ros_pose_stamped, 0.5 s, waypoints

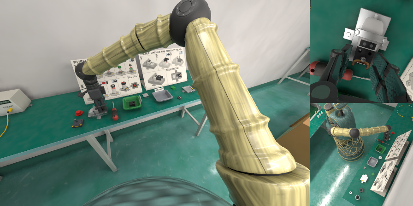R 645 271 51, 0 -1 -100, 96 29 0, 48. Head -6 41. Camera 134 -9 496, 75 -8 -66, -10 -99 0
pose: {position: {x: 0.6447, y: 0.2708, z: 0.0511}, orientation: {x: 0.596, y: 0.803, z: -0.002, w: 0.002}}
gripper: {position: 0.0480}
head: {pan: -0.105, tilt: 0.717}

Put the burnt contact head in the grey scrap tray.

pose: {position: {x: 0.6450, y: 0.2710, z: 0.0598}, orientation: {x: 0.596, y: 0.803, z: -0.001, w: 0.002}}
gripper: {position: 0.0237}
head: {pan: -0.102, tilt: 0.716}
